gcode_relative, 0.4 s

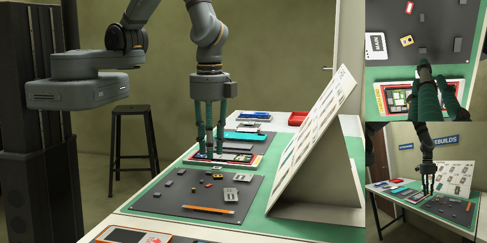R 495 -59 54, 0 0 -100, -74 -67 0, 35. Base. Camera 781 -1026 358, -34 91 -22, 94 34 -3

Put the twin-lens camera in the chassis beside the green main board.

G91 G1 X31.1 Y-55.8 Z-6.8 A-0.3 B-0.1 C6.7 S34.6
